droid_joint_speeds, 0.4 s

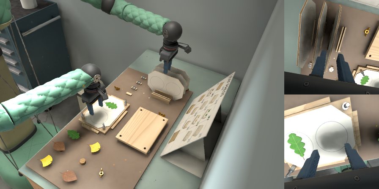R joints 52 19 -84 97 53 -87 79, 636 102 86, 1 0 -100, -3 -100 0, 56. L joints 41 43 -39 85 55 -97 24, 842 426 199, 0 0 -100, 1 -100 0, 24. Torso joints 933. Base. Camera 1178 -439 888, -35 64 -69, 86 51 3

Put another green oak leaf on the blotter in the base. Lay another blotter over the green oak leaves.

[-0.06, 0.39, 0.01, 0.28, -0.01, 0.07, -0.01, 0.49, 0.00, 0.00, 0.00, 0.00, 0.00, 0.00, -0.01, 0.78, -0.002, 0.000, 0.000, 0.000]
